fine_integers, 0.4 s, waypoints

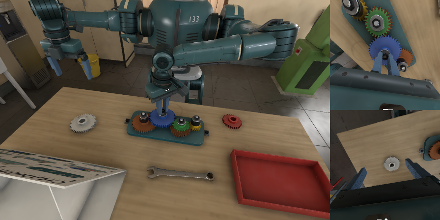R 366 -347 182, 0 0 -100, -1 100 0, 110. L 391 -12 84, -1 0 -100, 69 -72 -1, 16. Base. Camera 822 56 502, -71 -10 -69, -16 99 3
36583,-34695,18190,114,-31382,74,11000,39071,-1173,8397,-29124,-11634,107,1603,0,0,0

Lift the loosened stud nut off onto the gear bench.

36604,-34688,18186,115,-31380,74,11000,36941,-1825,10440,-31039,-4558,72,1014,-60,28,2
